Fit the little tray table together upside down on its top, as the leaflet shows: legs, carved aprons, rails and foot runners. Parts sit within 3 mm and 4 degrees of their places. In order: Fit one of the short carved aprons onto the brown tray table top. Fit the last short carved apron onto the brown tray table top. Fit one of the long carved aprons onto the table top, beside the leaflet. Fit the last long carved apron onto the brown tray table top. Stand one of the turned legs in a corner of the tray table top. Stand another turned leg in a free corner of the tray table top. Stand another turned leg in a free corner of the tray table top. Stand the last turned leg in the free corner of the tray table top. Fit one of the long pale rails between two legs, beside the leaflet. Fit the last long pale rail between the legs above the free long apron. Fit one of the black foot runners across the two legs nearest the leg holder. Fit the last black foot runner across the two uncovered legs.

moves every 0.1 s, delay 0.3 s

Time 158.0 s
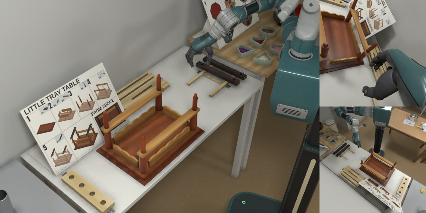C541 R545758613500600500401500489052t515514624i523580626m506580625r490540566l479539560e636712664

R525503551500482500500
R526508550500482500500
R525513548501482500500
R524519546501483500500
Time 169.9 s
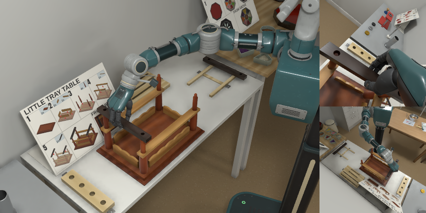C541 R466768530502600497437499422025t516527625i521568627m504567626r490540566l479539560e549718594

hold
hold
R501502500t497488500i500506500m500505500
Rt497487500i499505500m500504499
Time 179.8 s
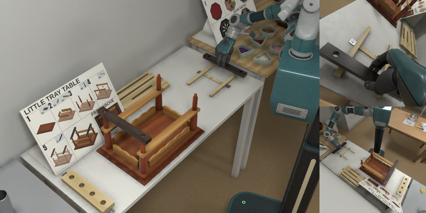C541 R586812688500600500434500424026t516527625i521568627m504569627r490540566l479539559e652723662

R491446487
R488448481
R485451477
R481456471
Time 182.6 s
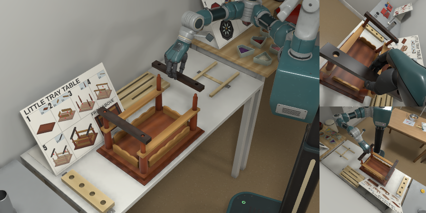C541 R519758591500600500434500425026t516527625i521568627m504568627r490540566l479539559e599720657

hold
hold
R503510502499500499500
R506519504498501499500
R505518503
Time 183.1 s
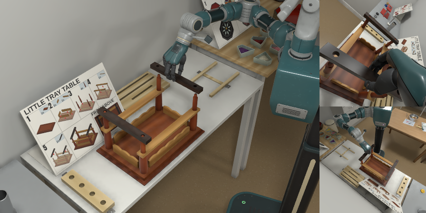C541 R518759589500600500434500425026t516527625i521568627m504568627r490540566l479539559e597720657

R502510499
R500506497
R500505497
R501505498
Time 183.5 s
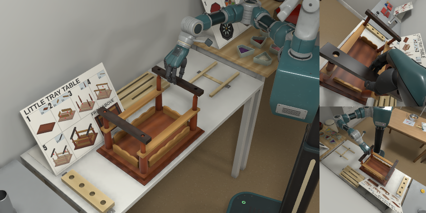C541 R519764591501600498434499425026t516527625i521568627m504568627r490540566l479539559e600723658

R501504499
hold
R500500499
hold
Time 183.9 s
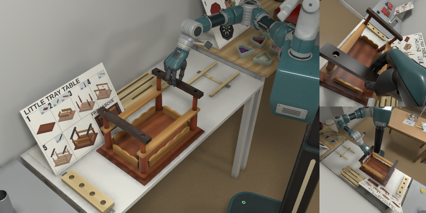C541 R519767590501600498434499425026t516527625i521568627m504568627r490540566l479539559e600725657

hold
R501505498
R501510498
hold
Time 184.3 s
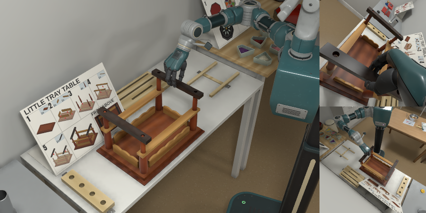C541 R519768590500600498434499425026t515527625i521568627m504569627r490540566l479539559e600725657

R501503499
R501501499
hold
Rt498491499i500506500m500506500
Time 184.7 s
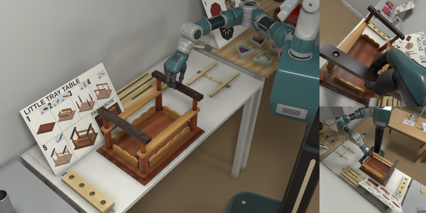C541 R519770590500600498434499425026t515527625i521568627m504568627r490540566l479539559e600726657

Rt498487500m500505500
Rt498485500i499506500m500505499
Rt498489499i500505499m500505499
Rt499498499
Rt500503499
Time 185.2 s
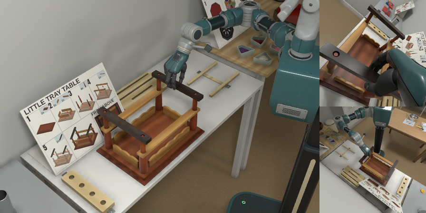C541 R519771590501600498434499425036t514521625i521572627m504572627r490540566l479539559e600726657

hold
hold
Rt500502500
Rt500501500
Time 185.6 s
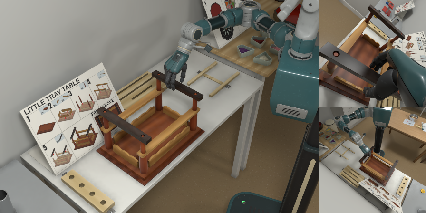C541 R519771590500600498434499425048t513514624i521577626m504577626r490540566l479539559e600726657

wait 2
R500492498t502495500i503506499m502506499
R500483498t502493500i503507499m502507499
R501473498i502506500m502506500
R503467497e498485500
R507464493e500483501
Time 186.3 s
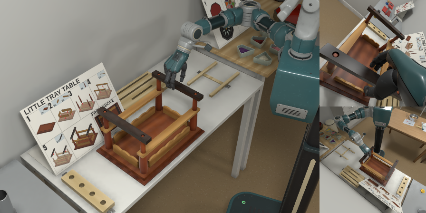C541 R519769590500600498434499425052t514514624i523580625m505580625r490540566l479539559e600726657

R513465487e500483501
R521472481
R527478476
R528482475
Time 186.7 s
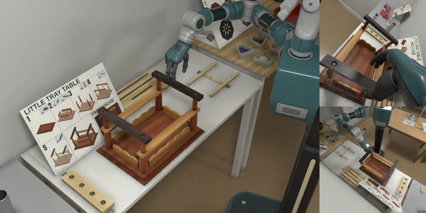C541 R521756589500600498434499425060t515509624i524585626m506584625r490540566l479539559e599720658

R526486477
R520489482
R514493487
R508496492
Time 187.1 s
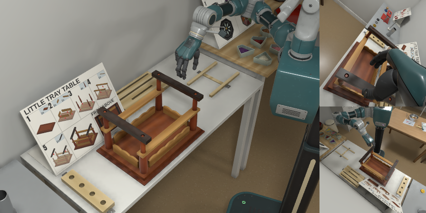C541 R531747580500600498434499425060t515509624i524585626m506584625r490540566l479539559e600715658

hold
hold
hold
hold
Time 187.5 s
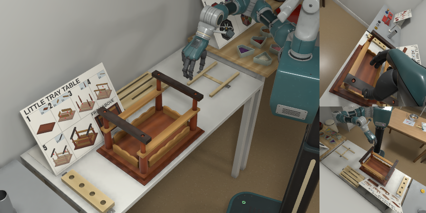C541 R536744575500600498434499425060t515509624i524585626m506584625r490540566l479539559e600713658

hold
hold
hold
hold
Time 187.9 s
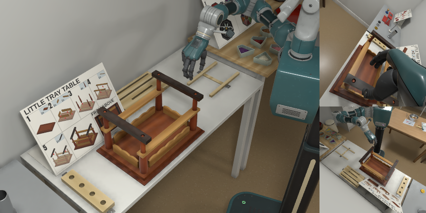C541 R536744576500600498434499425060t515509624i524585626m506584625r490540566l479539559e600713658

hold
hold
hold
hold
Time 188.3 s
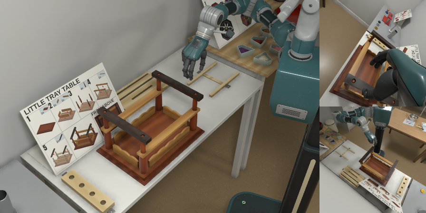C541 R536744576500600498434499425060t515509624i524585626m506584625r490540566l479539559e600713658

done
